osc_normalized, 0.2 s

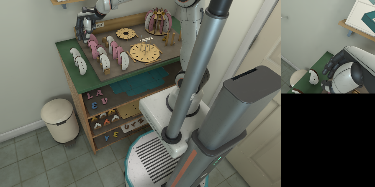R 623 301 1056, -7 29 -96, 98 20 -1, 14, tips 21 49 177, 34 85 178, 9 84 178, -14 57 94, -31 56 85. Base. Camera -336 526 1699, 55 -37 -75, -49 -87 7

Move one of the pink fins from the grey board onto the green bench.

[0.209, -0.195, -0.003, -0.100, -0.014, -0.061, 0.79, 0.000, 0.000, 0.000, 0.000, 0.000, 0.000, 0.000, 0.000, 0.000, 0.000, 0.000, 0.000, 0.000, 0.000, 0.000, 0.000, 0.000, 0.000]
